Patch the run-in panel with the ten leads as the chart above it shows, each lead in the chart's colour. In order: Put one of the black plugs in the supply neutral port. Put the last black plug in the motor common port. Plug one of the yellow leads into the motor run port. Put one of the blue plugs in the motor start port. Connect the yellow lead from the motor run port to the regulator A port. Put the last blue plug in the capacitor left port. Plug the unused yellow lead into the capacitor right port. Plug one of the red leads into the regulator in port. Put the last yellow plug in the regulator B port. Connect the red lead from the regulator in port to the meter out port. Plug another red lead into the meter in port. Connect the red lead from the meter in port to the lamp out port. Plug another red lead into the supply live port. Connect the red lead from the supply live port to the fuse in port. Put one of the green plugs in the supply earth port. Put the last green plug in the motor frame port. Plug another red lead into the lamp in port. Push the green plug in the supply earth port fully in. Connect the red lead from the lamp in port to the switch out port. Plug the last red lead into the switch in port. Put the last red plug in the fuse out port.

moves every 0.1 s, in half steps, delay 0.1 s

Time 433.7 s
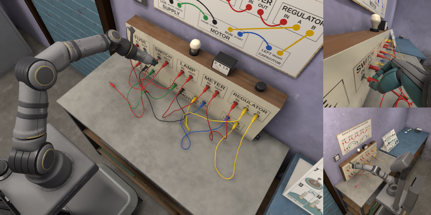C560 R489687417539581545575500434002t514529604i513549605m506538552e406626351

R504500504
hold
hold
Rt501509498i502491497
Rt501511497i502489496
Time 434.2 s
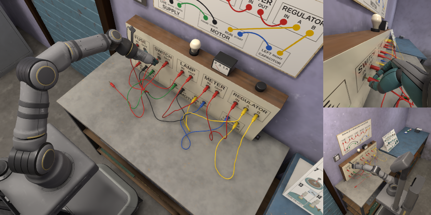C560 R489687418539581545575500434002t514529604i513549605m506538552e407627351

Rt501512496i502487495
Rt501514495i502485494
R504500500t502517493i503482492
Rt502516494i503484493
R506500502t502517493i503482492
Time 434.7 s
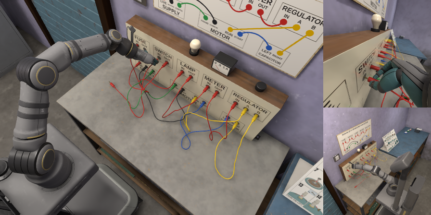C560 R489687418539581545575500434001t514530604i514549605m506538552e407627351

R506500504t502518493i501481491
R508500504t503519492
R506502506
R504502508
R504502508
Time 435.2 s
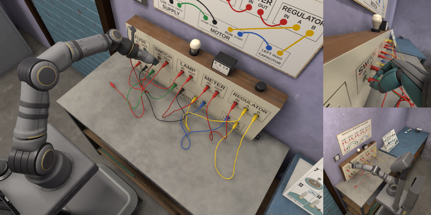C560 R490687418539581545575500434000t513530604i513549605m506538552e407627351

R504500508
R504498504
R506498502
R506500502
hold
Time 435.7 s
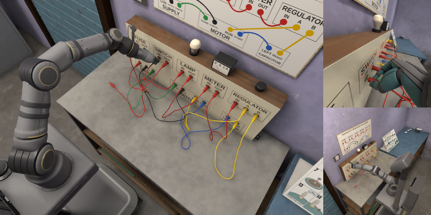C560 R490686419539581545575500434000t513531604i513549605m506538552e408628352

hold
hold
Rt502510497i502490497
R502502500t501500500i500499500
R498504494502500498500t500499500i500501500
R493504486t500498500i500501500
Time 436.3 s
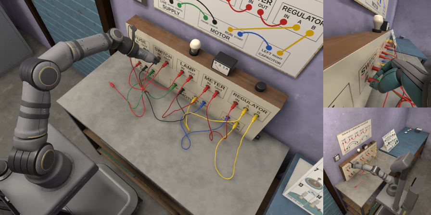C560 R490686419539580545575500434001t513530604i513550605m506538552e408628352

R487504479502500498500t500498500i500502500
R485504475502498498500t500498500i500502500
R487502481i500502499
Rt500499499i500501499
Rt500499500
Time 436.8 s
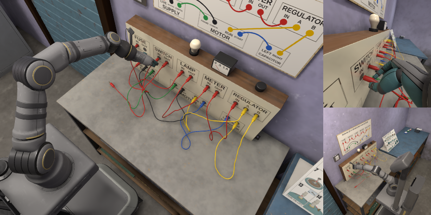C560 R488687416540579546576500435006t513526604i513552605m506538552e405625350

Rt500498500i500501501m500499504
Ri500502501m500499505
Rt500498501
R502500498t500504500i500497500m500500507
Ri500496500
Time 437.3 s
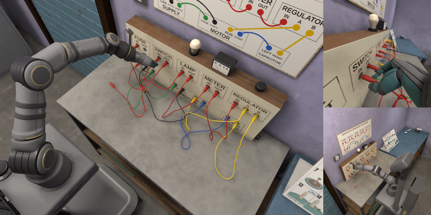C560 R488687415540579547576500435008t513525604i513554605m506537557e405624349

R502502496502500500500t500505500i500496500
Rt500504500i500496500
R502500498i500495500
Rt499500500
Rt500499500i501495500
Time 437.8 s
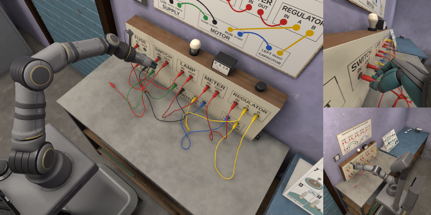C560 R488688415540579547576501435001t513529604i513549605m506537562e405624349

Rt500501500i500498500
Rt501510497i501492497m500500499
R502498500t502515495i502489495m500500497
R504496504i502489495
R506496510i502488495m500500497
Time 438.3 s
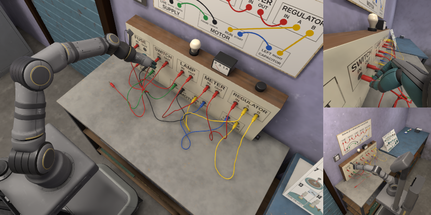C560 R488687415540579547576501435000t513531604i514546605m506537561e405624349

R511496516m500500497
R511496520t503515495i503485494
R511496524t504518493i504482492m500500497
R509496528t504520492i504480490
R511498529t504522490i503477488m500500498
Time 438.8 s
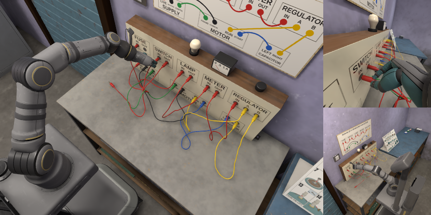C560 R488687415540579546575500434000t511532604i515546605m506537557e406625350

R511498524t505524488i505474486m500500498
R511500518t506525487i506473485m500500498
R509498516502498498500m500500498
R509498516t506525488m500501498
hold
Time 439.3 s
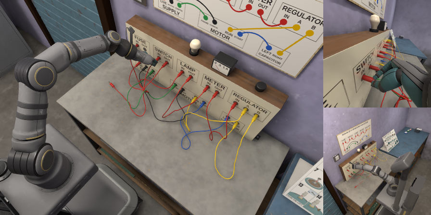C560 R489687417540579546575500434000t510533603i513547605m506537554e407626351

hold
R504500506t506522490i505476488m500500501
R502502496t504509496i502489495m500498503
R500500494t503493500i500506499m500499505
R498496494t502487501i499512500m500499505
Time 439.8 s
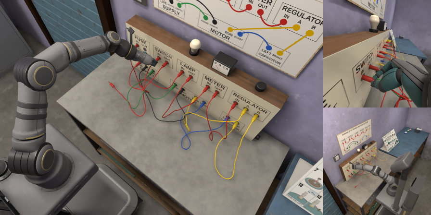C560 R489687416541579546575500434000t511532604i514547605m506537554e406626351

R489476488t502487501i499514501
R473460481500494500500t501489501i499510501
R439454475502474500500t500496500i500503500m499500502
R407468474502452500500m499500504
R387506481504432500500t500501500i500499500
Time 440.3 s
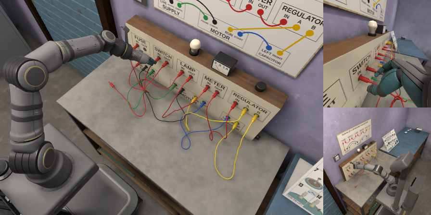C560 R483681414538578550580500440016t513519604i513560605m505536559e403620346

R386542493502426500500m500500502
R400564503502428502500m500500501
R414566508502436502500
R428562507502442502500
R438556505502450502500
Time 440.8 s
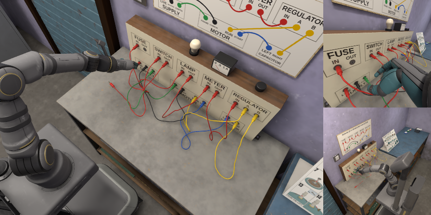C560 R462689414511577563599500483015t513520605i513559605m505536562e396610332

R446552503500454502500
R452546504500458502500
R454544506502458502500
R446554511502450502500
R437568513504442502500
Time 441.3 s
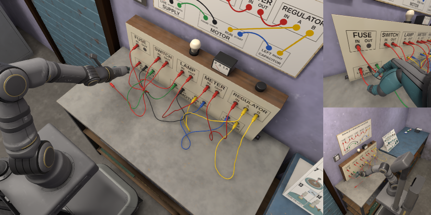C560 R450700414491576564599501514015t513520605i513559605m505536562e399610331

R431588517504432502500
R431608517504426502500
R441614517506432502500
R455612512506444504500
R470596507504464502500
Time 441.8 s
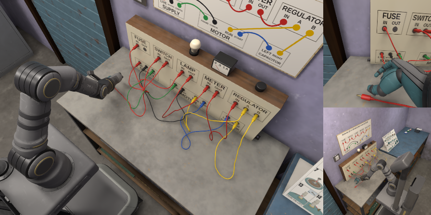C560 R437719417463575555583500555015t513520605i513559605m505536562e417617336

R484580505
R492558504
R496540502500498500500
R500522500
hold
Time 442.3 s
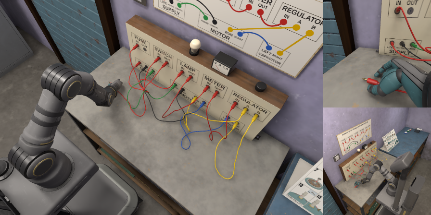C560 R433732418457574551576500565015t513520605i513559605m505536562e426628344

R502504500
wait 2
Rt499504500i500496500
Rt499505500i500495500
hold
Rt499505500i500494500
Rt499505500i500494500
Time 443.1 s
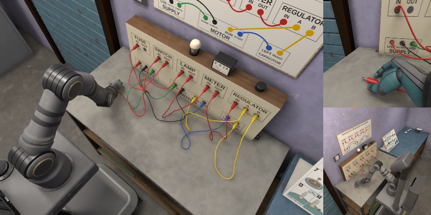C560 R434733418457574551576500565011t514523605i513557606m505536562e426629344

Rt499505500i500493500
Rt499505499i500492499
Rt499506499i500491499
Rt499505500i500492499
Rt500504499i501493498
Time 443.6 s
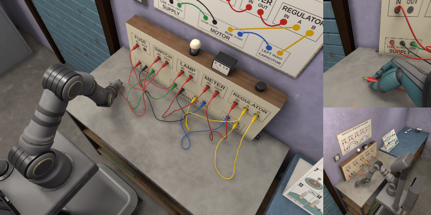C560 R434732418457574551576500565003t514528605i513551606m505536562e426629344

R500506498t501509497i502488495m500500498
Rt501515494i503482492m500500497
Rt501516493
Rt500517494i502482493m500500497
Rm500500497
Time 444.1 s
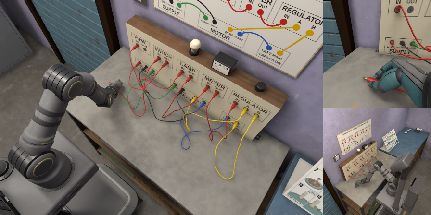C560 R434733418457574551576500565001t514529604i513549606m505536560e426629344

Rt500516494
R500506498
Rt501516494m500500497
R500500498
R502484496
R508456496498506500500m500500498
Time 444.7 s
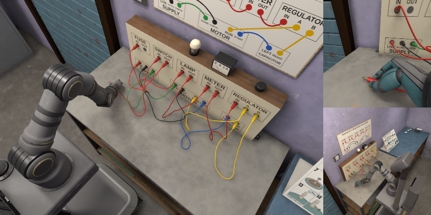C560 R434733418457574551576500565001t514529604i513549606m505537555e426629344

R518416495498526500500i503484493m500501498
R528390493496550500500t500511497i502488496
R534380494494568498500t500508498i501491497
R538386496494574498500t500510497i500490496
R536404502496570500500t501512496i501488496
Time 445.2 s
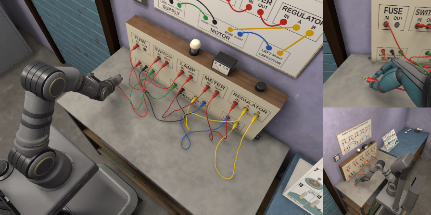C560 R438718417468576557588501548002t513529605i514549606m505538553e416618338

R534422502496562502500t501514495i502486495
R532434506498554502500t502516494i503485494e404494503
R532438508498550500500t502517494i503483493e422500506
R533442510498548498500e452502504
R535446510498548498500e488502503
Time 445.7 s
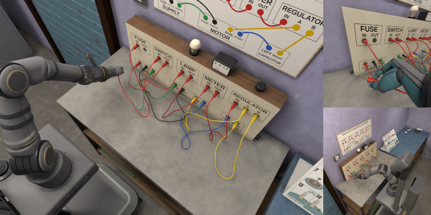C560 R446702418494577563600502507001t513529604i514549606m505538553e396612335

R543446510496554500500t502514495i503485494e508504508
R553436512494564502500t501509497i502490497e517512519
R569432519494574502500t500508497i501492497
R583438528492578502500
R586462534494570502500t501509497i501491497
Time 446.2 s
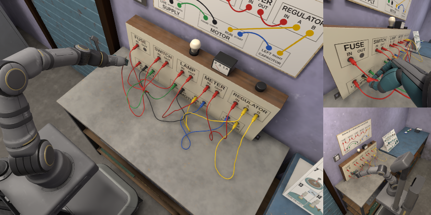C560 R456689421520578559595501468002t513529604i514549606m505538553e396614338

R574492535496550502500t502511497i502489497
R553510526498530502500t502512496i502487495
R531512515500514500500t501514496i502486495
Rt502515495i503484494
Rt501510497i502489496
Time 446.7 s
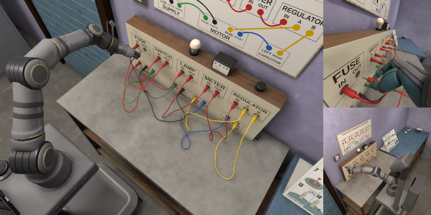C560 R470686427537581546578500438002t514529604i513549606m505538553e402625351

Rt500508497i501492497
hold
hold
Rt501508498
R502498500t502509498i502490497
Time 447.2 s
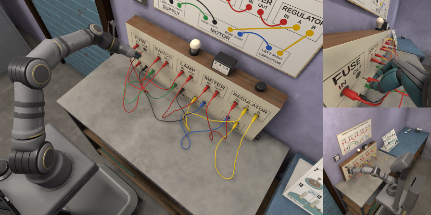C560 R470687427537580546578500437002t513529604i513549606m505538553e402626351

R502498500500506500500
R502498502500512500500t502510497
R504498508500516500500t501510497
R509498512500514500500
R511498514i501489496
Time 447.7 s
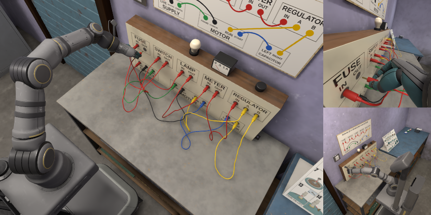C560 R470686427540580545575500434002t514529605i514549606m505538553e402628353

R513498513
R510500510
R508500508
R506502506
R506502504
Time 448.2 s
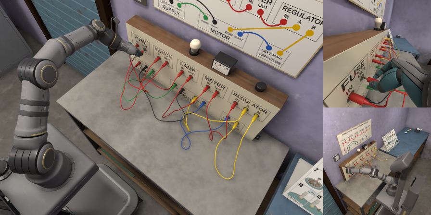C560 R472686430541580543572500431002t514529605i513549606m505538553e404632355

R506502504
hold
R504500502
Rt502511496i502489496
Rt502513495i502487495
